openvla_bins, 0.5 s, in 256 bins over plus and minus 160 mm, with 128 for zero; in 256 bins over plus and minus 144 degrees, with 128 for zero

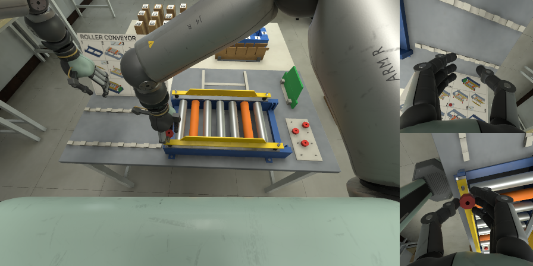R -115 1 582, 1 46 89, 16 -88 46, 25, tips 0 -20 145, 23 16 146, 0 23 147, -23 17 146. L -400 -166 610, -1 49 87, -98 15 -9, 38, tips 0 29 145, 23 -27 147, 0 -27 147, -23 -27 146. Base. Head 0 60. Camera 677, 0 -50 -87

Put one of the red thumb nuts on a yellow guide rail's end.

118 137 137 128 127 126 21 128 128 128 128 128 128 128 128 128 128 128 128 128 128 128 128 128 128 78 128 128 128 128 128 128 128 128 128 128 128 128 128 128 128 128 128
